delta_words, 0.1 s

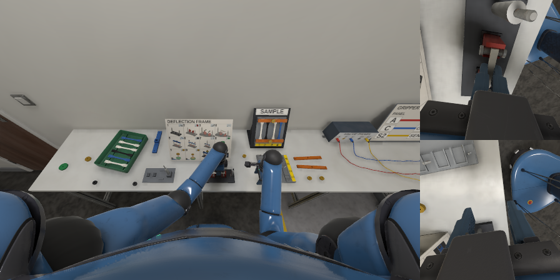R 271 764 296, 0 100 0, 0 0 -100, 54. L 53 830 355, 0 99 -14, 1 -14 -99, 9. Base. Head 0 54. Camera 897, 0 81 59, 100 0 0

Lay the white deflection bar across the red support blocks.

R right 0 L down 3 close 9 B500500500
